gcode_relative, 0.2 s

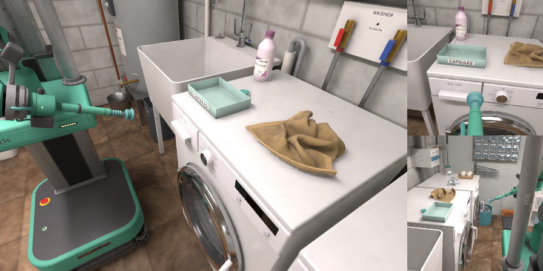R 392 284 935, -7 89 -45, 96 18 21, 40. Camera 874 220 1237, -67 39 -63, 49 87 1

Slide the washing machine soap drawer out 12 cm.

G91 G1 X-9.8 Y29.6 Z-30.9 A5.9 B4.1 C-1.5 S40.0
